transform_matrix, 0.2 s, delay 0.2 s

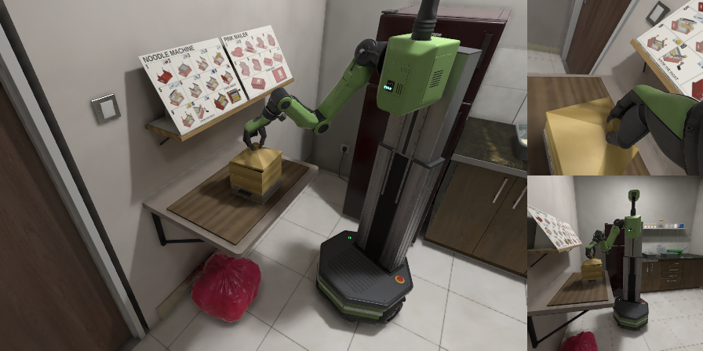R 526 -304 240, -4 -5 -100, 87 -49 -1, 16, tips 15 28 124, 25 58 126, 7 60 125, -10 40 59. Base. Camera 1070 610 828, -44 -69 -57, -84 54 -1
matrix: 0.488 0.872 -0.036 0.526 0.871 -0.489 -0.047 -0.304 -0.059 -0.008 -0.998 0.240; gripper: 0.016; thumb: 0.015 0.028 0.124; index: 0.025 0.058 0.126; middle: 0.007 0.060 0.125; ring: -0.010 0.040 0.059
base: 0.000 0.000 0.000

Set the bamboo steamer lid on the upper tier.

matrix: 0.487 0.872 -0.044 0.525 0.871 -0.488 -0.047 -0.303 -0.062 -0.015 -0.998 0.250; gripper: 0.001; thumb: 0.017 0.041 0.121; index: 0.022 0.049 0.123; middle: 0.006 0.056 0.123; ring: -0.010 0.041 0.057
